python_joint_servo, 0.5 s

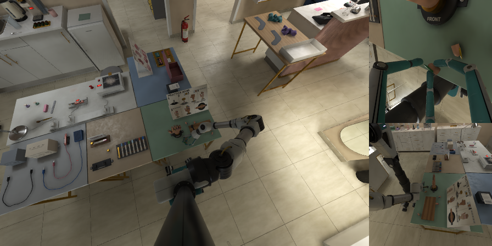R joints 58 66 -113 104 -64 27 -62, 313 -136 62, -4 62 -79, -41 -73 -55, 22, tips 0 -25 199, 13 7 201, -12 6 200. Torso joints 513. Base. Camera 30 -31 1234, 38 -13 -92, -34 -94 0
arm.servo_j([1.012, 1.159, -1.972, 1.817, -1.123, 0.463, -1.085])
arm.gripper.move(0.022)
arm.move_thumb(0.000, -0.025, 0.199)
arm.move_index(0.013, 0.007, 0.201)
arm.move_middle(-0.012, 0.006, 0.200)
torso.move(0.513)
base.move(0.000, 0.000, 0.000)

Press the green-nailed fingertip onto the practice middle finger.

arm.servo_j([0.634, 0.913, -1.645, 1.655, -0.913, 0.444, -1.933])
arm.gripper.move(0.008)
arm.move_thumb(0.000, -0.025, 0.200)
arm.move_index(0.000, 0.004, 0.196)
arm.move_middle(0.001, 0.005, 0.196)
